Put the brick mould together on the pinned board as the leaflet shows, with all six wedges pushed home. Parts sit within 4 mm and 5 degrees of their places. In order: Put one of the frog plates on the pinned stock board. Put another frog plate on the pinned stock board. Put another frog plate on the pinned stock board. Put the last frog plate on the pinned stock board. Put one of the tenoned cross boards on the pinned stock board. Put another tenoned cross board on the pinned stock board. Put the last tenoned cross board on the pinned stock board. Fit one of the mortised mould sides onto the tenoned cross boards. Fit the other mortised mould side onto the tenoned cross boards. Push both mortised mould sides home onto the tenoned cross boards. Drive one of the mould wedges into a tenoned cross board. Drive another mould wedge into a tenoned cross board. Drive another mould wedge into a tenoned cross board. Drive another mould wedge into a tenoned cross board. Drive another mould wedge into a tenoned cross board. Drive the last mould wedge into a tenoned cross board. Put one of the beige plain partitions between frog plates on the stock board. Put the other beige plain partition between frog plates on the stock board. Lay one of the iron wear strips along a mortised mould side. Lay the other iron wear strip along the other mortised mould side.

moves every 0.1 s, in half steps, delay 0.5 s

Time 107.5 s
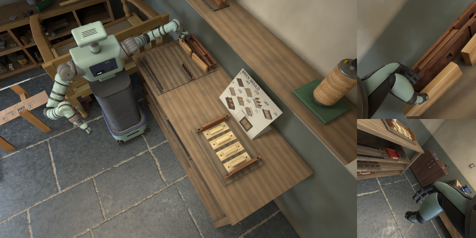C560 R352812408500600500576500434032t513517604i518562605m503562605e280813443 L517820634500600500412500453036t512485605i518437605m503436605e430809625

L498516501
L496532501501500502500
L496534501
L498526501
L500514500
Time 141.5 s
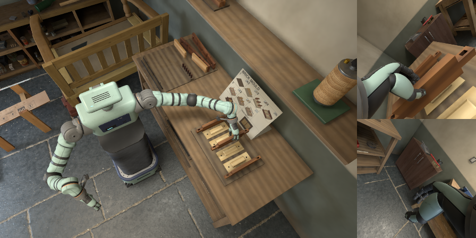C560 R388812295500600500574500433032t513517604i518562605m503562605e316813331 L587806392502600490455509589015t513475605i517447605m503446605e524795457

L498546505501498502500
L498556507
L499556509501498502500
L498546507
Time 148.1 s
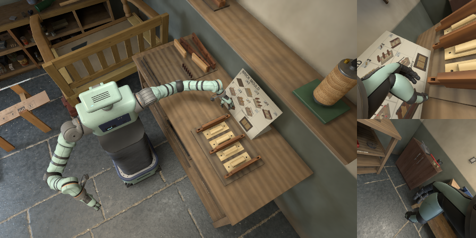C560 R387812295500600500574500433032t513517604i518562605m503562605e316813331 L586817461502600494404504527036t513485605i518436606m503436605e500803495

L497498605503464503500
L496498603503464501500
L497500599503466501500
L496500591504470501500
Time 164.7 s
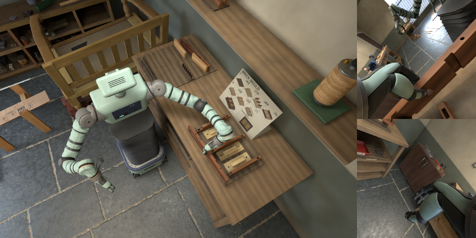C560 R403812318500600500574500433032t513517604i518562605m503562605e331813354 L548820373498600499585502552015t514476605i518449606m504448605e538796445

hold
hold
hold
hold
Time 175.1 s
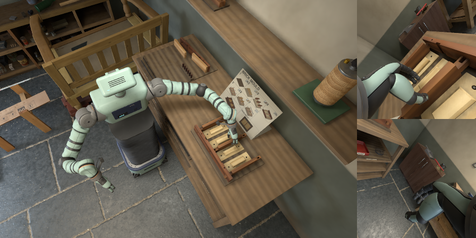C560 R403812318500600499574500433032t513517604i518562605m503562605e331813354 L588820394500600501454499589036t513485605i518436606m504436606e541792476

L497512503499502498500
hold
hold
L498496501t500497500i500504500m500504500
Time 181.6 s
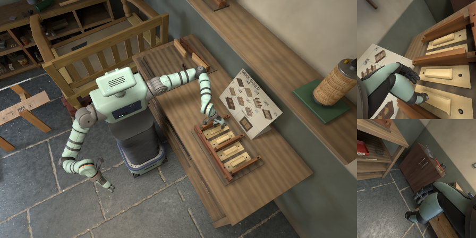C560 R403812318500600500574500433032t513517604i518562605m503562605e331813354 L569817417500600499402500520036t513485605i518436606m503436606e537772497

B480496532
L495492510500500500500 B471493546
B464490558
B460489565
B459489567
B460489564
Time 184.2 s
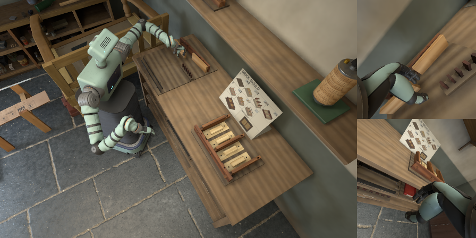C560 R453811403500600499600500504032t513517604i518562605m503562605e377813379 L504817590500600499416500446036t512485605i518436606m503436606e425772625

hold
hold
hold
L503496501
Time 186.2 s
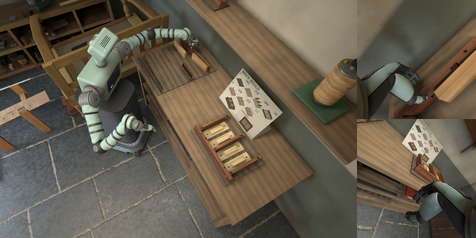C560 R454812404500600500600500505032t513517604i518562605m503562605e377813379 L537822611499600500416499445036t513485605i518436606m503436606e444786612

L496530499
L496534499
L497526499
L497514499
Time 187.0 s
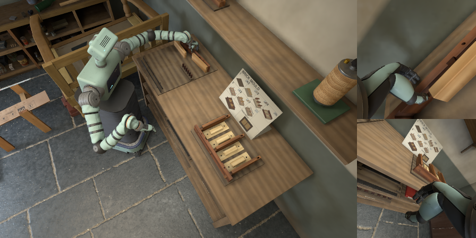C560 R454812404500600500600500505032t513517604i518562605m503562605e377813379 L537829611500600500416500445036t513485605i518436606m503436606e443790612

hold
Lt500494500i500507500m500506500
Lt500495500i500508500m500506500
Lt500495500i500507500m500506500
Lt500495500i500508500m500506500
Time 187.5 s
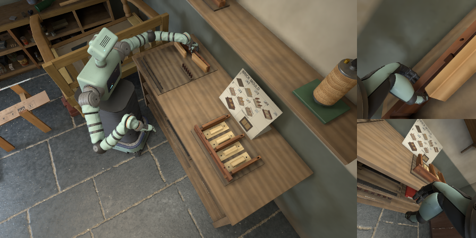C560 R454812404500600500600500505032t513517604i518562605m503562605e377813379 L537830611500600500416500445035t513484605i518437606m503437606e443790612

Lt500495499i500503499m500506499
Lt500498499i500505498m500502499
Lt501491497i500508497m500502498
Lt501485496i499512497m500504498
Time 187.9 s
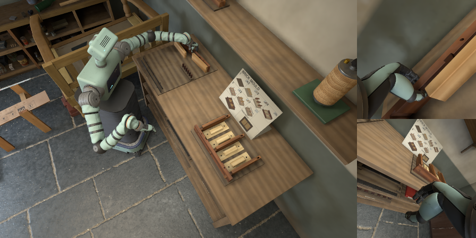C560 R454812404500600500600500505032t513517604i518562605m503562605e377813379 L537830611500600500416500445019t513477605i518446606m503445606e443790612

Lt502481494i499513496m500505498
hold
hold
Lt501483495
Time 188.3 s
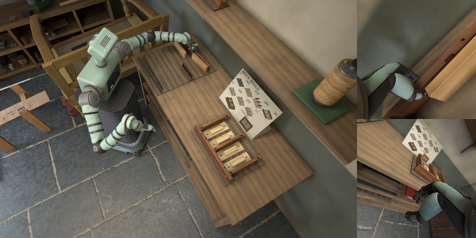C560 R454812404500600500600500505032t513517604i518562605m503562605e377813379 L537831611500600500416500445017t513477605i518448606m503447605e443790612

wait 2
R516498520500496500500t500499500i500501500m500501500 L498466501
R535498545500494500500 L501432502
R547496562500492500500e568502525 L504408501
R554496570500490500500e577506537 L504396494
R556498574501488497500e577504543 L508410468
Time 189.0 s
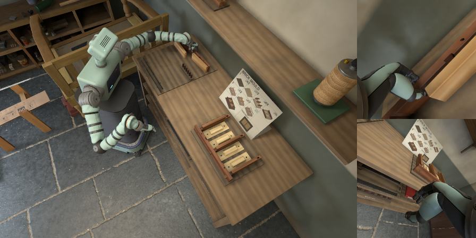C560 R454812404500600500600500505032t513517604i518562605m503562605e377813379 L537831611500600500416500445015t513475605i517448606m503448605e443790612

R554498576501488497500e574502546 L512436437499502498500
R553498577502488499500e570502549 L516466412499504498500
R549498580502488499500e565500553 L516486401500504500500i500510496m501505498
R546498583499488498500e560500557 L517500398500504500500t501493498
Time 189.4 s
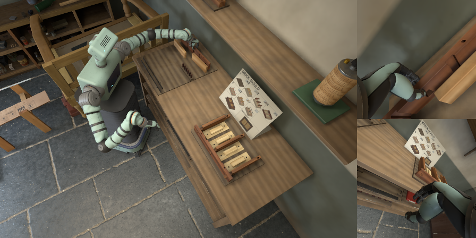C560 R463812414500600499600500510034t512516604i518563605m503562605e391812383 L538817611500600500416500445015t512476605i517448606m503447605e446783612

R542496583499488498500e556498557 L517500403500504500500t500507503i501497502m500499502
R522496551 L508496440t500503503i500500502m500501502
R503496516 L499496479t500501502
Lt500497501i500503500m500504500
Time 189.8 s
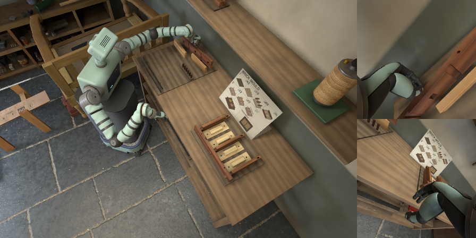C560 R475812431500600500598500519034t512516604i518563605m503562605e406812394 L541806597500600500415500447000t513464602i517457603m503452604e453782605

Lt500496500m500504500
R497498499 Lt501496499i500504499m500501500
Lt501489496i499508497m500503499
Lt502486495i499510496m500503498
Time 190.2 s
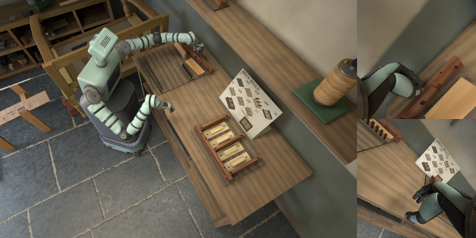C560 R483812445500600499597501525034t512516604i518563605m503563605e414811401 L545806581500600500414500449001t512468604i518455606m504453605e459784598

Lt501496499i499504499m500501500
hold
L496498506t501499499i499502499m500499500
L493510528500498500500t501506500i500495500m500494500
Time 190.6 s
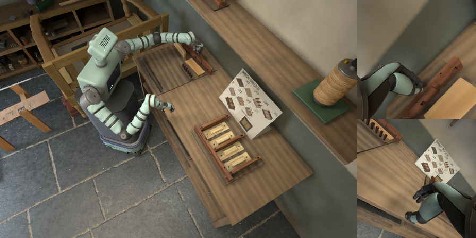C560 R482812445500600499597500525034t512516604i518563605m503562605e414811401 L544806581500600500414500449000t512465605i518457606m504456605e458784598

R497496499 L490522550500496500500t501515501i501485502m500487501
L488530568500496500500t501519500i501478500m500484500
L486534575500496500500i500481500m500485500
L487536566500496500500i500486499
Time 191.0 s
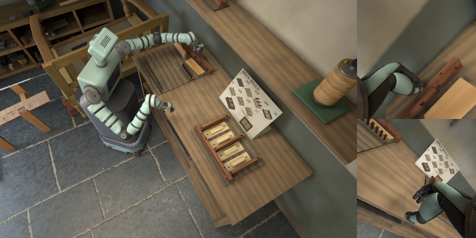C560 R482812445500600499597500525034t512516604i518563605m503563605e414811401 L545806581500600500414500449000t512464604i518458606m504457605e458784598

L489536548i499494498
L494534525502498499500
L496528508
L497514499
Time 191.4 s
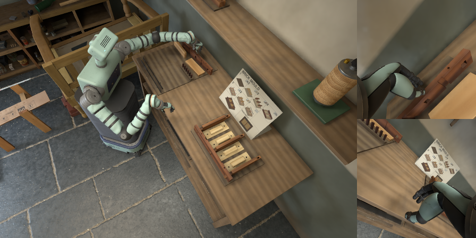C560 R482812445500600499597500525034t512516604i518563605m503563605e414811401 L543812593500600500416500446022t513479605i518445608m504444605e453785605

hold
hold
hold
hold
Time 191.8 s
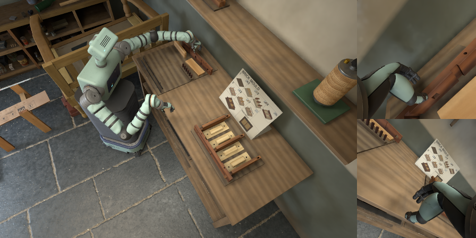C560 R482812445500600499597500525034t512516604i518563605m503562605e414811401 L542821602500600500417500445035t513485604i517436605m504437605e450788607

L496514499
L496530499
L496532499
L497526499
L497514499
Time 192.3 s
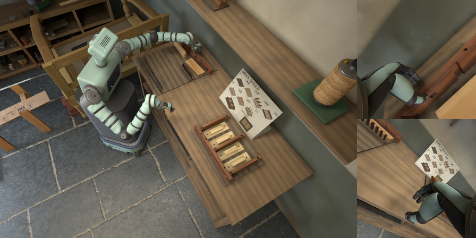C560 R482812445500600499597500525034t512516604i518563605m503562605e414811401 L542822602500600501417500445036t512485604i517436605m504437605e450788607

hold
hold
hold
hold
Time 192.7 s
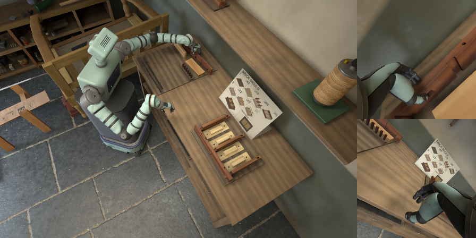C560 R482812445500600499597500525034t512516604i518563605m503562605e414811401 L541829602500600501417500445036t512485604i517436605m504437605e449791607

Lt500497500i500502500m500502500
Lt500495500i500504500m500505500
hold
Lt500496500i500504500m500505500
Lt500496500i500504500m500505500
Lm500505500
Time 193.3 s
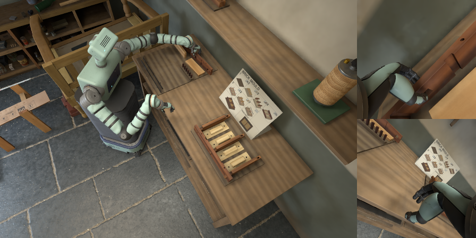C560 R482812445500600499597500525034t512516604i518563605m503562605e414811401 L541830602500600501417500445035t512485604i517436605m504437605e449792607

Lt500496500i500504500m500505500
Lt500496500i500503500m500505500
Lt500496500i500504500m500505500
Lt500501500i500504500m500499500
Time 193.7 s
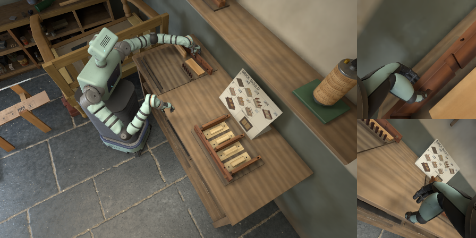C560 R482812445500600499597500525034t512516604i518563605m503562605e414811401 L541830602500600501417500445025t513479604i517441605m504443605e449792607

hold
L497496499498500501500i500504500m500499499
Lt500493499i500501500m500503499
Lt501485496i500505498m500506498
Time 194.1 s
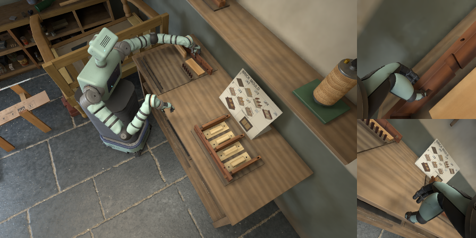C560 R482812445500600499597500525034t512516604i518563605m503562605e414811401 L541830602500600501417500445018t513477605i517445605m504447606e449792607

Lt502478493i500509496m500508497
Lt502479493i500512496
Lm500508497
hold
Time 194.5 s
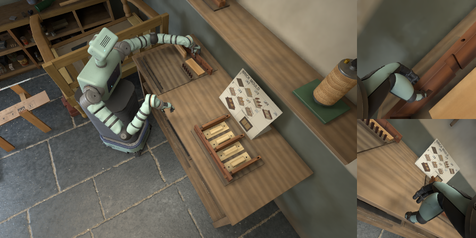C560 R482812445500600499597500525034t512516604i518563605m503562605e414811401 L541830602500600500417499445018t513478605i517448605m504447605e449791607

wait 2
R500496513500498500500 L497466499
R505496526500496500500 L497432499
R507496538500494500500 L496406499
R507498544500492500500 L497394491
R508498548502492499500 L501410461500502500500
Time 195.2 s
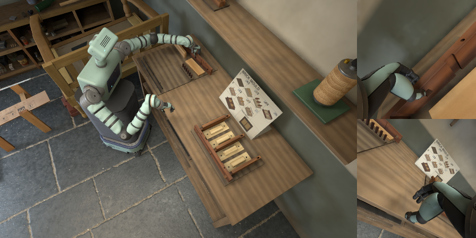C560 R482812445500600499597500525034t512516604i518563605m503562605e414811401 L541830602500600500417499445015t513476604i518449605m503448605e449791607

R512496551501492497500 L508438432500504500500
R514498552502492499500e524500543 L513466411500504500500
R512498553500492500500 L515484399500504500500
R510496554500492500500 L515492397499506498500
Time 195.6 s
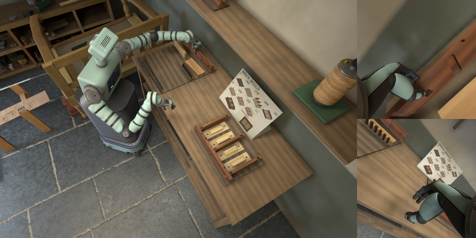C560 R485812453500600499596501529034t512516604i518563605m503563605e418810406 L542814602500600500417499445015t513476604i518448605m503448605e451785607

R510496554501492497500 L512494396499506498500
R510496552501494497500 L512494396500504500500
R508496548502494499500 L513492398500504500500
R509498543502492499500 L513492398499506498500
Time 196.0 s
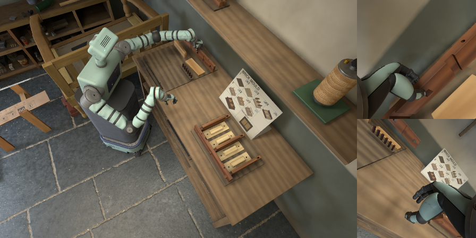C560 R488812465500600499594501535034t512516604i518563605m503563605e423809414 L545806584499600500415499447015t513475604i518448605m503448605e458784598

R508496540499492498500e514484523 L513492398499506498500
R506496534499494498500e515476512 L512492407500504500500
R504496528502496499500e514480510 L509492418500504500500
R502496525e510486509 L505494435499504498500
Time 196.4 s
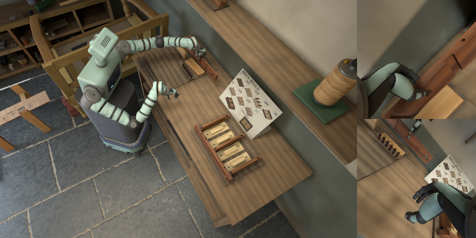C560 R491812477500600500592500540034t512516604i518563605m503563605e427807421 L549806561499600500413499450015t513475604i518448605m503448605e466785585

R502496518502498499500e509486507 L502494453
R500496511 L500492475
hold
hold
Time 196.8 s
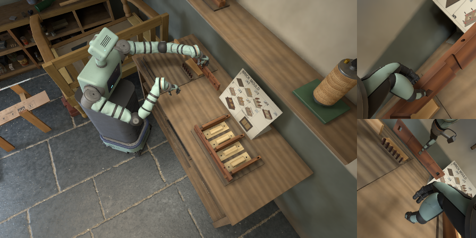C560 R493812485500600499590500544034t512516604i518563605m503563605e430803425 L552806541499600500411499454015t513476604i518448605m503448605e471784570

hold
L496492499
hold
hold
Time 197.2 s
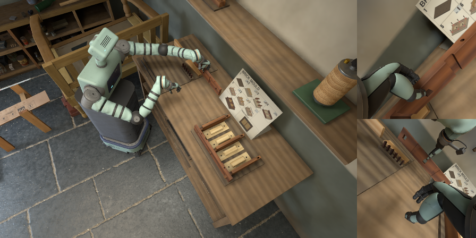C560 R494813488500600500589500545034t512516604i518563605m503563605e431801426 L554806534500600500411500454015t513476604i518448605m503448605e473783565

hold
hold
R495494498 L494492500
hold
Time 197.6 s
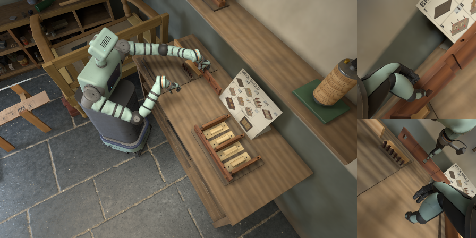C560 R494813488500600500589500545034t512516604i518563605m503563605e431802426 L554806534500600500411500454015t513476604i518448605m503448605e473783565

hold
hold
B501499500
Li499512495 B505495500
